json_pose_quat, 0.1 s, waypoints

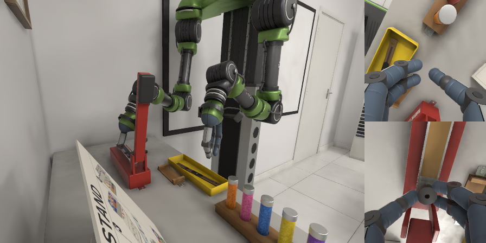R 529 -41 909, -2 -1 -100, -99 -13 2, 17, tips 0 -17 144, 12 18 146, -12 17 146. L 414 225 967, 0 0 -100, 94 34 0, 9, tips 0 13 145, 12 -12 146, -12 -13 146. Base. Camera 818 529 1176, -67 -71 -23, -73 68 2
{"right": {"position": [0.529, -0.041, 0.909], "rotation": [0.010, 0.750, -0.661, -0.004], "gripper": 0.017, "thumb": [0.000, -0.017, 0.144], "index": [0.012, 0.018, 0.146], "middle": [-0.012, 0.017, 0.146]}, "left": {"position": [0.414, 0.225, 0.967], "rotation": [0.000, -0.573, -0.820, -0.001], "gripper": 0.009, "thumb": [0.000, 0.013, 0.145], "index": [0.012, -0.012, 0.146], "middle": [-0.012, -0.013, 0.146]}, "base": [0.000, 0.000, 0.000]}

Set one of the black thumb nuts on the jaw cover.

{"right": {"position": [0.529, -0.042, 0.902], "rotation": [0.019, 0.663, -0.749, -0.006], "gripper": 0.003, "thumb": [0.000, -0.006, 0.139], "index": [0.012, 0.007, 0.142], "middle": [-0.012, 0.006, 0.142]}, "left": {"position": [0.415, 0.225, 0.967], "rotation": [0.002, -0.576, -0.818, -0.002], "thumb": [0.000, 0.014, 0.145], "index": [0.012, -0.013, 0.146]}}
